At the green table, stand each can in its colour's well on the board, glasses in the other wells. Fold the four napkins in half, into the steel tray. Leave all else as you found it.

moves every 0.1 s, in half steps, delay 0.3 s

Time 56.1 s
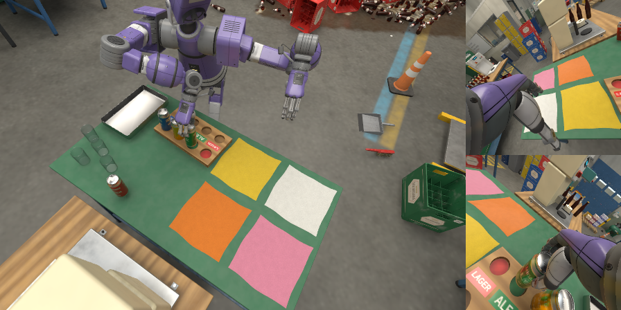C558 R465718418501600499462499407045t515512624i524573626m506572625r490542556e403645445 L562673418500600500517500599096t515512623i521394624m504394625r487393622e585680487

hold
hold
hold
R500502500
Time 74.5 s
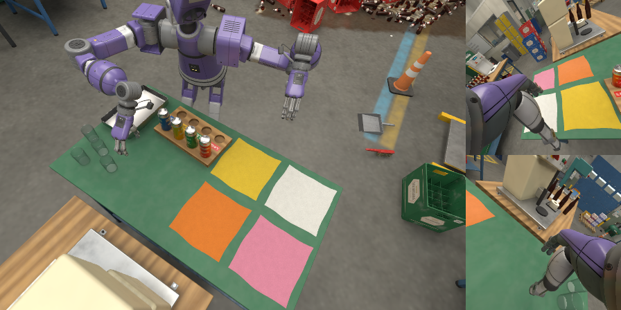C558 R407713392500600500462500407075t515501624i523592625m506592625r490540566e358663465 L562673418500600500517500599096t515512623i521394624m504394625r487393622e585680487

R415526483
R428542485
R448564490
R472578494
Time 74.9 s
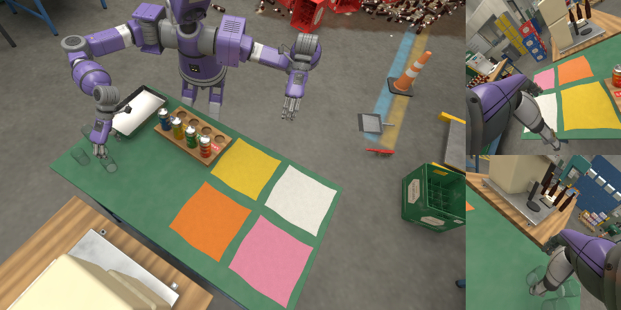C558 R387716388500600500462500407075t515501624i523592625m506592625r490540566e352666473 L562673418500600500517500598096t515512623i521394624m504394625r487393622e585680487

R489580497
R499566499
R500550500e504514496
R501536501
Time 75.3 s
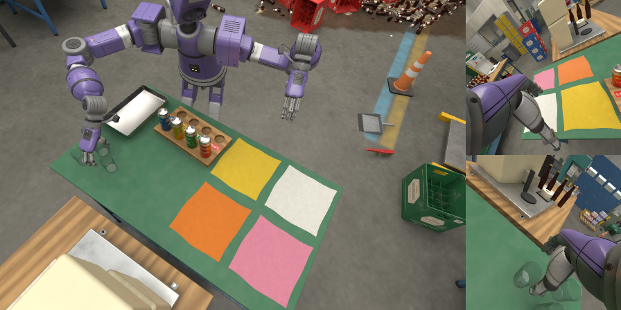C558 R375729386500600500462500407075t515501624i523592625m506592625r490540566e349671476 L562673418500600500517500599096t515512623i521394624m504394625r487393622e585680487

R501518501
R500506500
hold
hold
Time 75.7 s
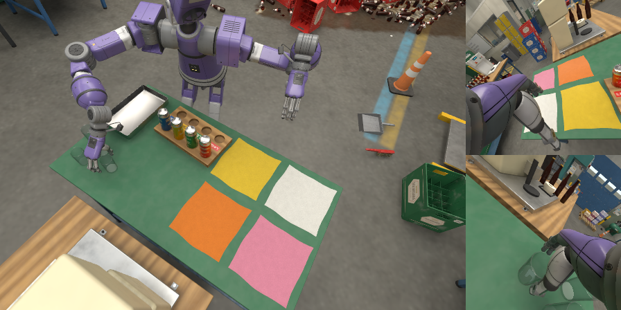C558 R375740386500600500462500407075t515501624i523592625m506592625r490540566e350675475 L562673418500600500517500599096t515512623i521394624m504394625r487393622e585680487

R504500501t500503500i500498500m500497500
Rt500506500i500495500m500495500
R504500501m500495500
Rt500505500i500495500m500495500
Rt500505500i500495500m500495500
